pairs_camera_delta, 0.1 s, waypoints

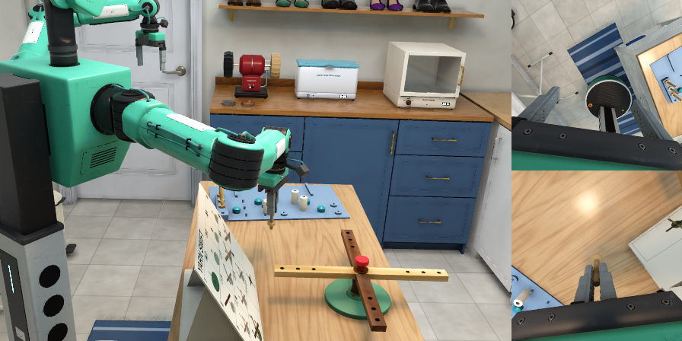R 47 111 1521, -3 93 38, -41 33 -85, 9. L -392 -397 2011, -4 93 37, 80 25 -55, 110. Base. Camera 818, 4 -93 -37

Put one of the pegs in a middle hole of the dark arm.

R: position x=+54 y=+30 z=-84 rotation rx=-0.3 ry=+0.6 rz=-0.2 grip=-9 | L: position x=+0 y=+0 z=+0 rotation rx=+0.0 ry=-0.1 rz=+0.1 | base forward=+0 left=+0 turn_left=+0.0
